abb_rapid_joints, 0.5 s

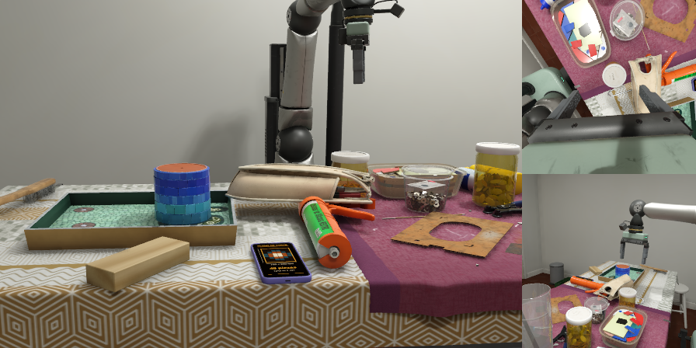R joints -8 5 2 82 3 92 118, 463 81 1045, 1 5 -100, 95 -31 0, 110. Torso joints 285. Base. Camera 1712 -269 1070, -98 10 -19, 10 100 0
MoveAbsJ [-7.7,4.6,1.6,82.3,2.8,91.8,117.5], vmax, fine, tool0;
g_MoveTo 110.0;
Set_torso [285.3];
Set_base [0.0,0.0,0.0];

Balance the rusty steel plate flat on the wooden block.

MoveAbsJ [-7.5,6.7,1.6,81.6,4.6,89.5,117.2], vmax, fine, tool0;
g_MoveTo 82.0;
Set_base [0.0,-0.5,0.0];
